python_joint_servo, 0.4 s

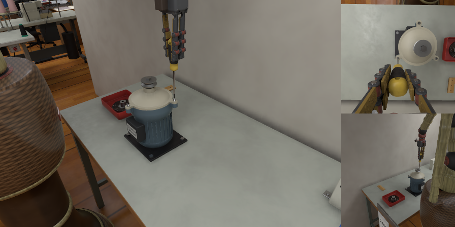R joints 15 13 30 89 0 47 149, 583 -149 373, -1 0 -100, -28 96 0, 31. Torso joints 384. Base. Camera 278 -806 623, 33 76 -55, 90 -43 -5
arm.servo_j([0.265, 0.235, 0.531, 1.554, 0.003, 0.822, 2.594])
arm.gripper.move(0.031)
torso.move(0.384)
base.move(0.000, 0.000, 0.000)

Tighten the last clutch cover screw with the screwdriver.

arm.servo_j([0.264, 0.226, 0.529, 1.559, 0.006, 0.828, 1.653])
arm.gripper.move(0.000)
